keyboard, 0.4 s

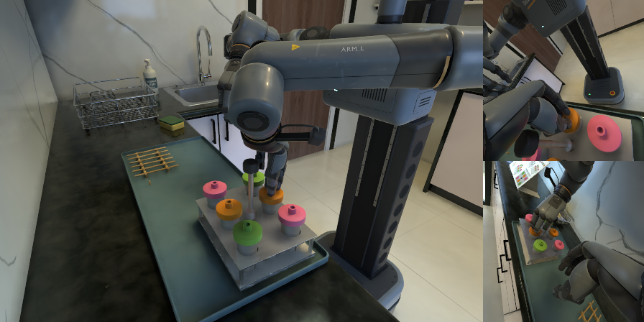R -11 233 667, -1 100 -1, -38 -1 -92, 30, tips 16 23 124, 26 70 124, 6 70 125, -13 40 66. L 57 307 459, -4 100 -4, -29 -4 -96, 5, tips 17 -35 124, 24 -55 124, 6 -56 124, -13 -42 56. Base. Camera 428, -1 48 88, 100 2 0

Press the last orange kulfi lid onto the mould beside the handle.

L> a1 f15 x5
